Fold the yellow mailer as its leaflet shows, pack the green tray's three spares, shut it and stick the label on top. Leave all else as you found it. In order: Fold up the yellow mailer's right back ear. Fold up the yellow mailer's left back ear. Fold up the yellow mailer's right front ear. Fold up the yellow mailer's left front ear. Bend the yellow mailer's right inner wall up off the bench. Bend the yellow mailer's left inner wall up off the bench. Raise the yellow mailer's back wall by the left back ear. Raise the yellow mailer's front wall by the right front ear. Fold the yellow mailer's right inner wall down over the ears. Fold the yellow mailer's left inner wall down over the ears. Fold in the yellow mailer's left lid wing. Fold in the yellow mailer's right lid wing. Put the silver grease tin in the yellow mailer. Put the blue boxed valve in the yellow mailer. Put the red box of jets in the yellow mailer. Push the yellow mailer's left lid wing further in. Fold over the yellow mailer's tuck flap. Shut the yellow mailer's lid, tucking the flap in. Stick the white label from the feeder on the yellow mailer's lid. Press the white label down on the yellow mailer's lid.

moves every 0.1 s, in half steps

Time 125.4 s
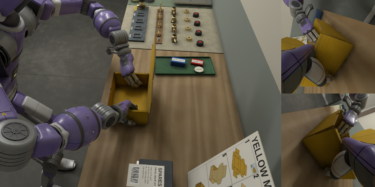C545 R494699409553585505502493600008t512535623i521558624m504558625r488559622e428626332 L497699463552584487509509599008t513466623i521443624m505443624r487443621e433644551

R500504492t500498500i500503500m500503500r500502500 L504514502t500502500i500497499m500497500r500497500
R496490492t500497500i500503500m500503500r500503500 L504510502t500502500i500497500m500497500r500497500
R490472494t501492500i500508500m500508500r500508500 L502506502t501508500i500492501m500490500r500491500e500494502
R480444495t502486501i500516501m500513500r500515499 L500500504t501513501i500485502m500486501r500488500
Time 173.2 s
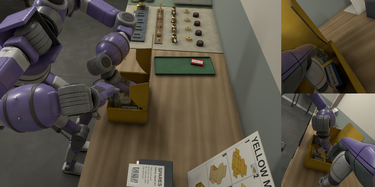C545 R472654387507598516538482591062t515509624i521586625m504585625r487586621e392627359 L491692423500600500400500506083t515502624i523404625m506405625r490460566e485644498

L498412504e516430497
L487414515500500504500e520416505
L474432533502500510500e521422521
L455462554501500516500e520436535
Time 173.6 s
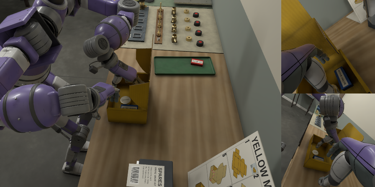C545 R472654387507598517538482591062t515509624i521586625m504585625r487586621e392627359 L489675425498600500400498506083t515502624i523404625m506405625r490460566e489628500

L443486571503500520500e522442551
L438498585503500524500e519442559
L442502589503500524500e517452565
L459504598503500518500e514454577
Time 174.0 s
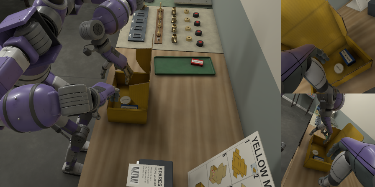C545 R472654387507598517538482591062t515509624i521586625m504585625r487586621e392627359 L476671441484599500402484506083t515502624i523404625m506405625r490460566e493616512

L483502605501500512500e514472595
L501502608502500508500e511492609
L509502611502500506500e503500616
L519502611e492498626
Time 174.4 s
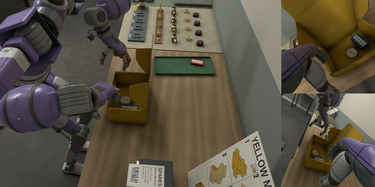C545 R472654387507598517538482591062t515509624i521586625m504585625r487586621e392627359 L473671466476597501403476506083t515502624i523404625m506405625r490460566e495612534

L531502606502502502500
L556500583500504500500
L583498562500506496500
L598498547500506492500
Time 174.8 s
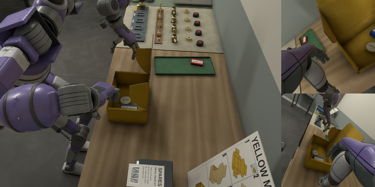C545 R472654387507598517538482591062t515509624i521586625m504585625r487586621e392627359 L485671485477597501403477509083t515502624i523404625m506405625r490460566e489613560

L602498541500508490500
L602498539498508490500
L604500537498506490500
L605502533498506492500
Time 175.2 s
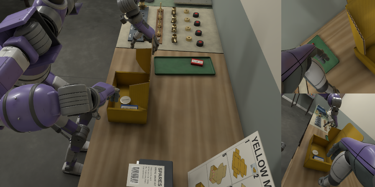C545 R472654387507598516538482591062t515509624i521586625m504585625r487586621e392627359 L507671493483599502402483514083t515502624i523404625m506405625r490460566e484616572

L605502529498508492500
L605504527498508490500
L605506523498506490500
L607508521498506490500e506504490
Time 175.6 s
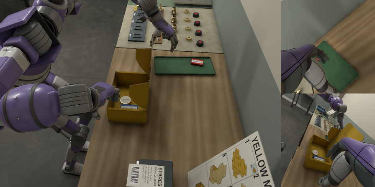C545 R472654387507598516538482591062t515509624i521586625m504585625r487586621e392627359 L530672500489599502403489520083t515502624i523404625m506405625r490460566e482619574

L609508517498506492500
L607508515498506492500
L606512513498506492500
L608512513498506490500
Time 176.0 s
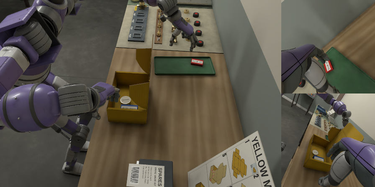C545 R472654387507598516538482591062t515509624i521586625m504585625r487586621e392627359 L554674504494600501403494524083t515502624i523404625m506405625r490460566e486621568

L604510511496506490500e524512453
L590508508498504492500
L568504505498504494500
L536504502
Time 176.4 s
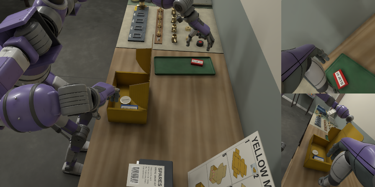C545 R472654387507598516538482591062t515509624i521586625m504585625r487586621e392627359 L573676506499600500404499528083t515502624i523404625m506405625r490460566e490624559

L510502498
hold
hold
L500500498
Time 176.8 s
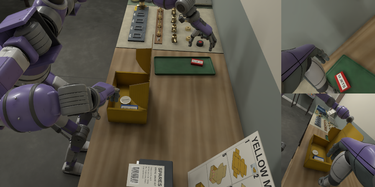C545 R472654387507598516538482591062t515509624i521586625m504585625r487586621e392627359 L575676506500600500404500528083t515502624i523404625m506405625r490460566e491624558

hold
L500514500t500498500i500501500m500501500
L500538500500498500500t500493501i500503501m500503500r500500499
L500562500500496500500t500497500i500503500m500502500r500500501
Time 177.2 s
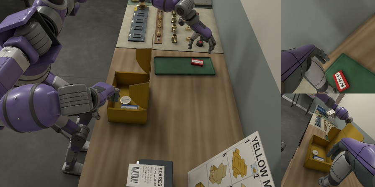C545 R472654387507598516538482591062t515509624i521586625m504585625r487586621e392627359 L575681506500600500404500527078t515499625i523406626m506406625r490460565e491626557

L500574500t500497500i500502500r500501500
L500572500t500494500i500503500m500503500r500500499e498528492
L500562498t500499500i501500500m500501500r499500500
L500544498t500502500r500500501
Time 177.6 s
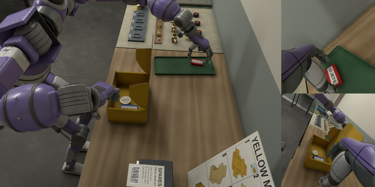C545 R472654387507598516538482591062t515509624i521586625m504585625r487586621e392627359 L575695506500600500404500527072t515495625i524408626m506408625r490460565e491632555

L498532500i500499500r500500501
L500522502
hold
hold
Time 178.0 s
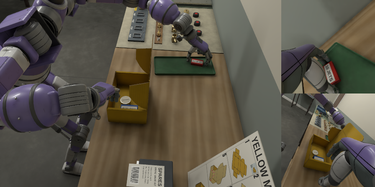C545 R472654387507598516538482591062t515509624i521586625m504585625r487586621e392627359 L575699506500600500404500527076t515498625i524407626m506408625r490460566e491635554

hold
Lt500496500i500504500m500505500
L500500500500498500500
Lt500496500i500504500m500505500
Lt500496500i500504500m500505500
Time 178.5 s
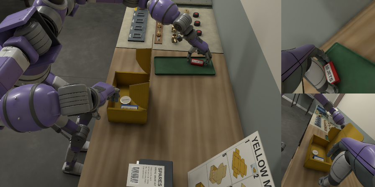C545 R472654387507598516538482591062t515509624i521586625m504585625r487586621e392627359 L575699506500600500403500526068t515495625i524411626m506412625r490460566e491635554

Lt500496500i500504500m500505500
Lt500496500i500504500m500505500
Lt500496500i500504500m500505500
Lt500496500i500504500m500505500
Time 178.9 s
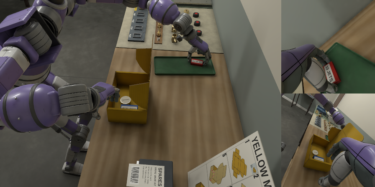C545 R472654387507598516538482591062t515509624i521586625m504585625r487586621e392627359 L575699506500600500403500526059t515491625i524416626m506418625r490460566e491635554

Lt500501500i500504500m501500500
Li500505500m500499500
Li500505500
Lt500497500i500500499m500502500
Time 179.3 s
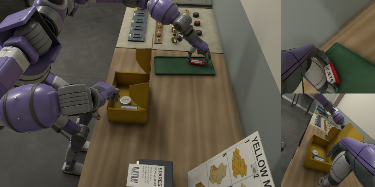C545 R472654387507598516538482591062t515509624i521586625m504585625r487586621e392627359 L575699506500600500403500526059t515493625i524420626m506418626r490460566e491635554

Lt501492500i500501500m500504499r500500499
Lt501487500i500503500m500506499r500500497
L500492500t501488499i499505500m500506499
L500480500t500488499i499507499m500507499r500500497
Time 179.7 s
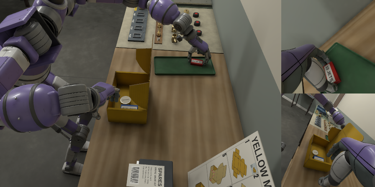C545 R472654387507598516538482591062t515509624i521586625m504585625r487586621e392627359 L575699506500600500403500526056t515490625i524419626m506419625r490460564e491635554

L500458500r500500497
L500434500
L494412500r500500497
L486400499e497446522
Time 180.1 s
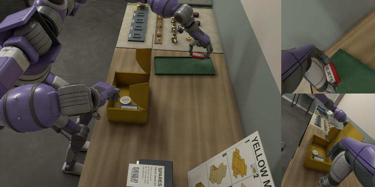C545 R472654387507598516538482591062t515509624i521586625m504585625r487586621e392627359 L574686506500600500403500526055t515490624i523420625m506420625r490460561e491629557

L462412494502498502500t501488499r500499497e491446532
L430436489502496506500e482458543
L406466488502496508500e476476551
L397484485500496508500r500499498e476480547
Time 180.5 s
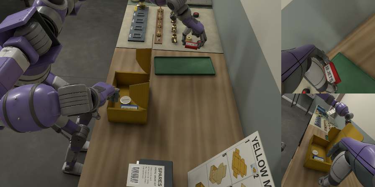C545 R472654387507598517538482591062t515509624i521586625m504585625r487586621e392627359 L561671504498600501403498524055t515490624i523420625m506420625r490459558e487620566

L391498485502494510500e478488539
L393500483502494510500e483494529
L395500481502494508500t500488499r500499499e485496525
L393500481502494510500e489496518
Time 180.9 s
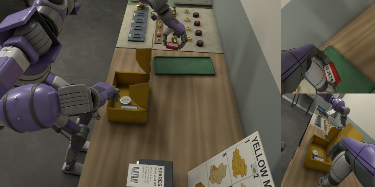C545 R472654387507598517538482591062t515509624i521586625m504585625r487586621e392627359 L538671501492600501402492519055t515490624i523420625m506420625r490458556e483618573

L393502479502494510500e494492510
L393502475502494510500e500490498
L395502471502494510500e506496490
L395502467502494510500e513496481
